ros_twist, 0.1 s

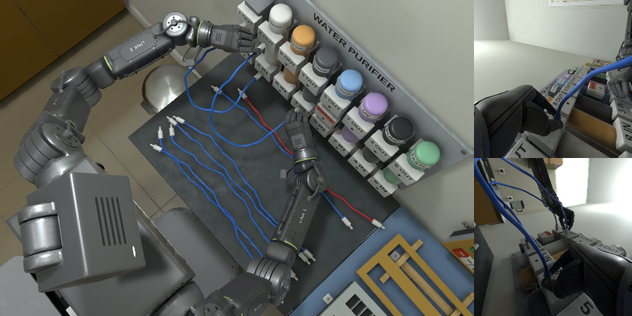R 591 32 149, 68 57 -46, -4 66 75, 2, tips 16 29 103, 14 49 105, 6 38 53, -9 36 47, -18 35 43. L 582 193 310, 69 -53 -50, -2 67 -74, 1, tips 13 -31 105, 13 -52 106, 6 -38 52, -8 -36 47, -18 -35 43. Base. Camera 184 -177 1286, 17 19 -97, 74 -67 0

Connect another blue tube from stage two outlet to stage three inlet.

right_twist: {linear: {x: 0.015, y: 0.004, z: 0.000}, angular: {x: 0.00, y: 0.00, z: 0.00}}
right_gripper: {position: 0.000}
right_thumb: {thumb_x: 0.000, thumb_y: 0.000, thumb_z: 0.000}
right_index: {index_x: 0.000, index_y: 0.000, index_z: 0.000}
right_middle: {middle_x: 0.000, middle_y: 0.000, middle_z: 0.000}
right_ring: {ring_x: 0.000, ring_y: 0.000, ring_z: 0.000}
right_little: {little_x: 0.000, little_y: 0.000, little_z: 0.000}
left_twist: {linear: {x: 0.002, y: 0.007, z: 0.002}, angular: {x: 0.00, y: 0.00, z: 0.00}}
left_gripper: {position: 0.000}
left_thumb: {thumb_x: 0.000, thumb_y: 0.000, thumb_z: 0.000}
left_index: {index_x: 0.000, index_y: 0.000, index_z: 0.000}
left_middle: {middle_x: 0.000, middle_y: 0.000, middle_z: 0.000}
left_ring: {ring_x: 0.000, ring_y: 0.000, ring_z: 0.000}
left_little: {little_x: 0.000, little_y: 0.000, little_z: 0.000}
cmd_vel: {linear: {x: 0.000, y: 0.000}, angular: {z: 0.00}}
